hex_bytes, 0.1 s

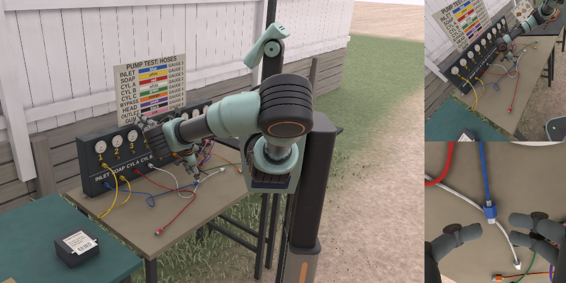R -67 924 1597, 18 97 18, -50 -7 86, 28, tips 0 -23 130, 12 22 130, -12 23 130. L -113 429 983, -2 34 94, 91 40 -12, 126, tips 0 102 126, 12 -103 129, -12 -103 129. Base. Camera 981, 1 42 91, 100 -3 0

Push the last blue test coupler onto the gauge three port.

7F87FD800800800800C7380080080080080080080080080080B809803800800800000800800800800800800800800800800800800
